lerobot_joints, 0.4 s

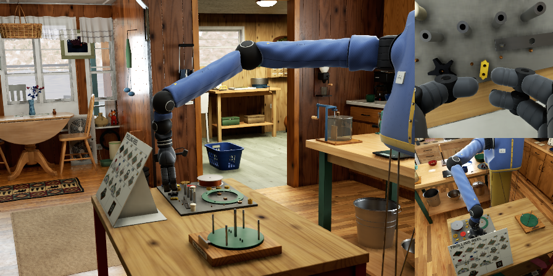R joints 94 32 -123 63 -68 20 38, 917 -395 891, -10 2 -99, 10 99 1, 13, tips 0 -18 158, 15 17 160, -15 17 160. Torso joints 797. Base. Camera 1013 1394 1396, -13 -98 -17, -99 14 -3
{"j1.pos": 94.2, "j2.pos": 32.3, "j3.pos": -122.6, "j4.pos": 63.1, "j5.pos": -68.2, "j6.pos": 20.4, "j7.pos": 38.2, "grip.pos": 8, "thumb_x.pos": 0.0, "thumb_y.pos": -18.0, "thumb_z.pos": 157.9, "index_x.pos": 15.2, "index_y.pos": 17.4, "index_z.pos": 159.6, "middle_x.pos": -15.2, "middle_y.pos": 17.4, "middle_z.pos": 159.6, "t1.pos": 797.4, "forward.pos": 0.0, "left.pos": 0.0, "turn_left.pos": 0.0}

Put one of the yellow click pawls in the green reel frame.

{"j1.pos": 91.3, "j2.pos": 31.9, "j3.pos": -121.6, "j4.pos": 60.9, "j5.pos": -67.0, "j6.pos": 19.7, "j7.pos": 40.6, "grip.pos": 9, "thumb_x.pos": 0.0, "thumb_y.pos": -18.0, "thumb_z.pos": 158.9, "index_x.pos": 15.2, "index_y.pos": 16.9, "index_z.pos": 160.4, "middle_x.pos": -15.2, "middle_y.pos": 16.9, "middle_z.pos": 160.4, "t1.pos": 797.5, "forward.pos": 0.1, "left.pos": 0.0, "turn_left.pos": 0.0}
